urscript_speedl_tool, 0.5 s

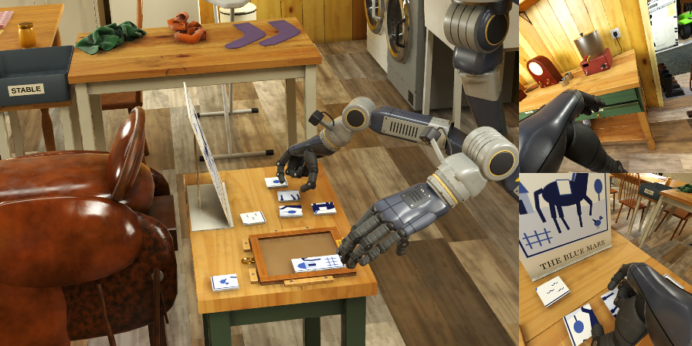R 38 878 1824, -34 88 -33, -65 3 76, 38, tips 15 11 113, 15 83 114, 6 44 74, -10 40 66, -22 39 59. L 152 696 1199, -38 92 13, 83 28 48, 96, tips 15 12 123, 21 -106 124, 4 -106 125, -13 -107 122, -28 -104 102. Base. Camera 931, -2 42 91, 100 4 0

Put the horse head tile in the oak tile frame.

speedl(in_tool([-0.151, 0.138, -0.084, -0.35, 0.00, 0.62]), a=5) # right
rq_move(156) # right
set_thumb([0.000, 0.000, 0.000]) # right
set_index([0.000, 0.000, 0.000]) # right
set_middle([0.000, 0.000, 0.000]) # right
set_ring([0.000, 0.000, 0.000]) # right
set_little([0.000, 0.000, 0.000]) # right
speedl(in_tool([0.000, 0.000, 0.000, 0.00, 0.00, 0.00]), a=5) # left
rq_move(0) # left
set_thumb([0.000, 0.000, 0.000]) # left
set_index([0.000, 0.000, 0.000]) # left
set_middle([0.000, 0.000, 0.000]) # left
set_ring([0.000, 0.000, 0.000]) # left
set_little([0.000, 0.000, 0.000]) # left
set_base([0.000, 0.000, 0.000])
